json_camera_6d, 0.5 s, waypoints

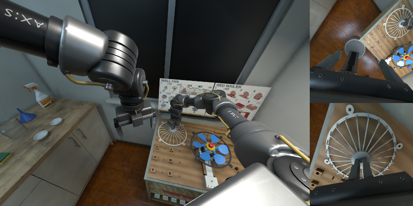R 154 211 872, 0 78 63, 82 -36 44, 10. L -67 106 401, 0 78 63, 93 -23 29, 110. Base. Head -22 39. Camera 1637, 0 -78 -63
{"right": {"position": [0.154, 0.211, 0.872], "rotation": [-0.566, -0.519, 0.641, 0.824, -0.357, 0.439], "gripper": 0.010}, "left": {"position": [-0.067, 0.106, 0.401], "rotation": [-0.371, -0.584, 0.722, 0.928, -0.234, 0.289], "gripper": 0.110}, "base": [0.000, 0.000, 0.000], "head": [-0.381, 0.680]}

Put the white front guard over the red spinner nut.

{"right": {"position": [0.154, 0.201, 0.863], "rotation": [-0.565, -0.519, 0.641, 0.825, -0.357, 0.438], "gripper": 0.000}, "left": {"position": [-0.066, 0.106, 0.401], "rotation": [-0.371, -0.584, 0.722, 0.929, -0.234, 0.288], "gripper": 0.110}, "base": [0.000, 0.000, 0.000], "head": [-0.381, 0.680]}
